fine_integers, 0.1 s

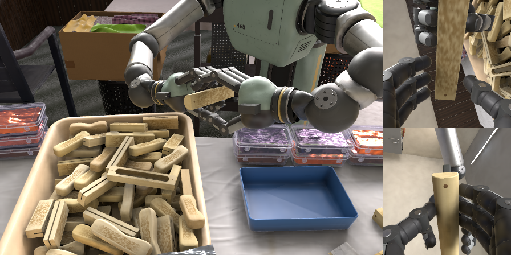R 547 244 276, -19 93 31, -19 -35 92, 24, tips 0 -21 144, 23 21 146, 0 20 146, -23 20 146. L 610 276 299, 22 -94 -26, 18 30 -94, 40, tips 0 30 145, 23 -28 147, 0 -28 147, -23 -28 146. Camera 1017 690 640, -54 -61 -57, -75 66 0
54705,24374,27647,-4195,17663,25035,2401,0,-2127,14417,2303,2097,14642,0,2044,14632,-2303,2002,14635,60954,27554,29857,178,22923,-17050,4010,0,2986,14498,2303,-2795,14679,0,-2795,14673,-2303,-2832,14634

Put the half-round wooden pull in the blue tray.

54716,24391,27695,-4199,17664,25030,900,0,-848,13933,2303,1314,14345,0,1259,14417,-2303,1393,14481,61166,26845,29641,176,22892,-17064,4019,0,2992,14493,2303,-2818,14674,0,-2801,14668,-2303,-2838,14629
